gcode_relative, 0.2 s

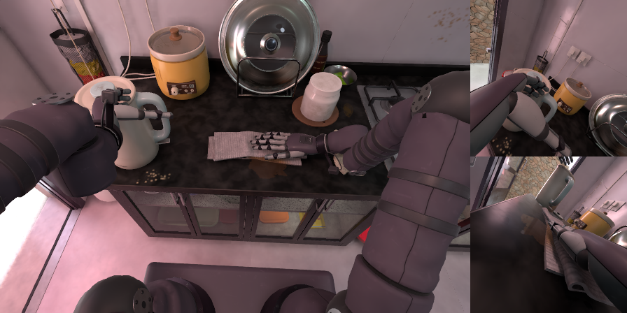R 545 -136 750, 8 36 -93, 20 91 37, 31, tips 61 118 83, 27 159 110, 5 170 116, -18 161 111, -42 136 96. L 465 228 1076, 77 -43 -47, -49 -87 0, 114, tips 15 24 137, 21 -109 141, 4 -109 141, -13 -110 136, -28 -111 118. Camera 44 3 1467, 59 3 -81, 5 -100 0

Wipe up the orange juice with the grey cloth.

T1 G91 G1 X26.4 Y22.4 Z0.4 A0.0 B0.0 C-0.7 S28.4
T2 G91 G1 X0.2 Y0.3 Z-0.1
